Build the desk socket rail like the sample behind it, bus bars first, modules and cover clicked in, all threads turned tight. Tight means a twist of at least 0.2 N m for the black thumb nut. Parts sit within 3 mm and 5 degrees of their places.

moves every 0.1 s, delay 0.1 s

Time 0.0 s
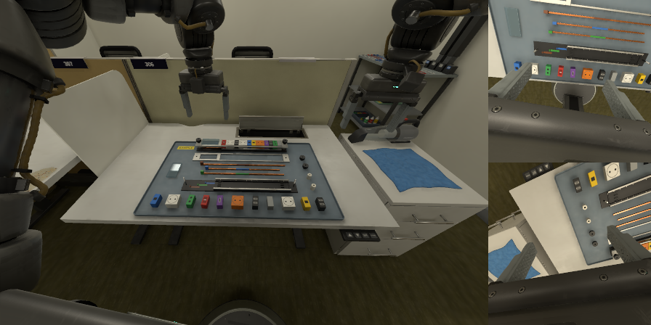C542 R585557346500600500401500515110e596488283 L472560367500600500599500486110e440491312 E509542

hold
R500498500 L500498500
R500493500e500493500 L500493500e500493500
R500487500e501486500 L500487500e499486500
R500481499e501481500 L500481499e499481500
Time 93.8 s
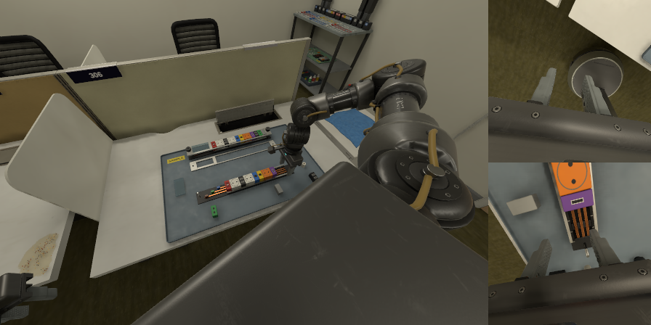C553 R551653354501600500466500594060e600552351 L385620239500600500580500559042e354524194 E464553

R544500495500499500500
R545500495
R545500495500500500500
R543502496
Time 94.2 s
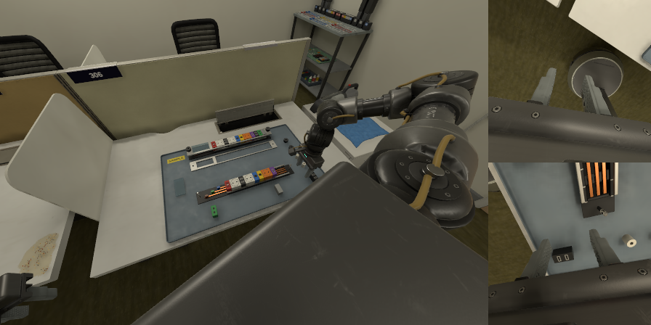C553 R570653352500600500466500594060e618552337 L385620239500600500580500559042e354524194 E464553

R535509496
R525514497
R514510499
hold
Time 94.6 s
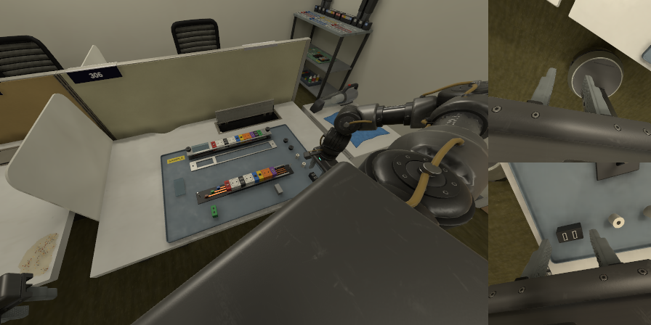C553 R584657351500600500466500594060e627552326 L385620239500600500580500559042e354524194 E464553

R500500500
hold
R500502500
R500511500
R500519500500500501500
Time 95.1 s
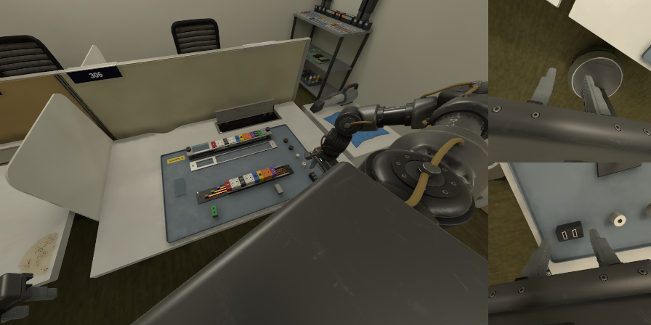C553 R584657351500600500466500594060e627552326 L385620239500600500580500559042e354524194 E464553

R500519500
R500514500
R500507500
hold
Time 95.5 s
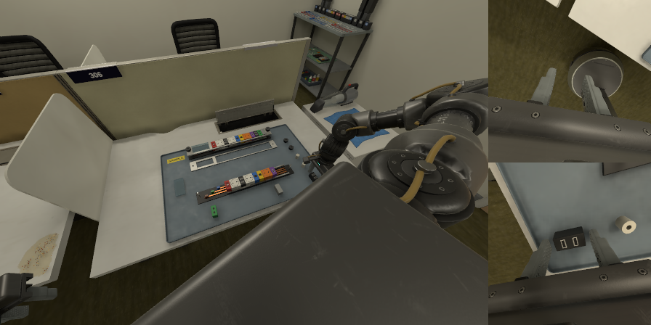C553 R584665351500600500466500594060e625553329 L385620239500600500580500559042e354524194 E464553

hold
R500500500500500500460
R500500500500500500460
R500500500500500500460
